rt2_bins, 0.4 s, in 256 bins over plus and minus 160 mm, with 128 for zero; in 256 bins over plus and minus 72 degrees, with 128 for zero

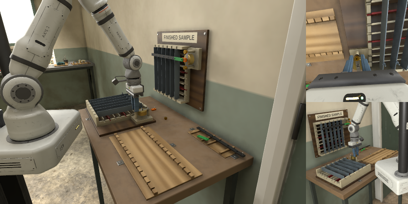R 415 246 76, 0 0 -100, -42 91 0, 23. Base. Camera 493 -622 423, 1 94 -34, 100 -2 -3

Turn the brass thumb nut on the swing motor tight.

0 128 128 128 128 128 104 225 128 128 128
